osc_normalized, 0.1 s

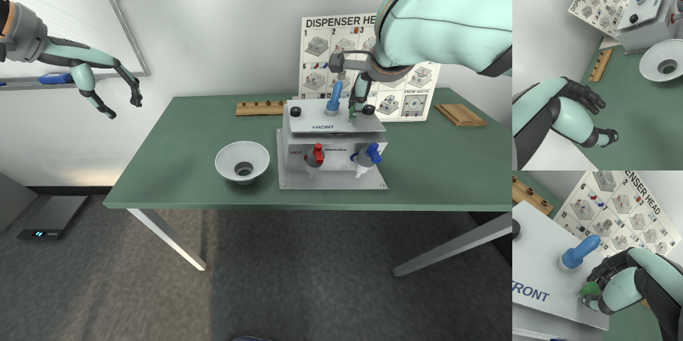R 659 -134 155, 3 -1 -100, 98 -21 3, 15, tips 12 26 104, 21 53 105, 6 54 105. L 530 311 222, -1 0 -100, -91 42 0, 34, tips 13 -16 105, 20 -62 106, 5 -63 105. Base. Camera 263 15 383, 64 14 -75, 15 -99 -5

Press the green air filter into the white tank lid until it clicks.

[0.001, 0.002, -0.010, 0.000, 0.000, 0.000, 0.99, 0.000, 0.000, 0.000, 0.000, 0.000, 0.000, 0.000, 0.000, 0.000, 0.000, 0.000, 0.000, 0.000, 0.000, 0.000, 0.16, 0.000, 0.000, 0.000, 0.000, 0.000, 0.000, 0.000, 0.000, 0.000, 0.000, 0.000, 0.000]
